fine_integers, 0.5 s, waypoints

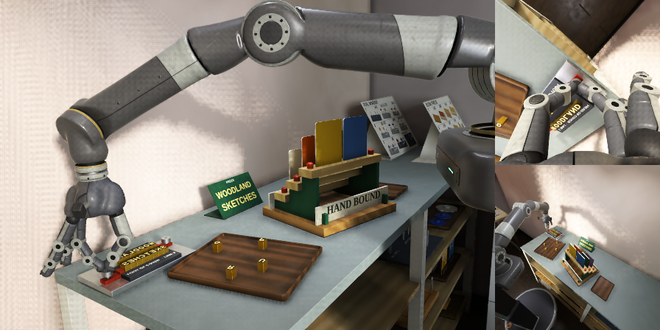R 805 72 940, -1 0 -100, 97 24 -1, 0, tips 0 -12 176, 30 105 172, 0 10 179, -30 94 177. Base. Camera 293 763 1297, 27 -94 -21, -96 -26 -5
80453,7227,93977,-19275,-24743,70,0,0,-1182,17610,3034,10509,17218,0,992,17853,-3034,9440,17667,0,0,0

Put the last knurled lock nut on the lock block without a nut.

80450,6904,93855,-29061,-12039,-32,0,0,-199,17199,3034,10765,17043,0,-583,17127,-3034,9431,17674,1,0,-1
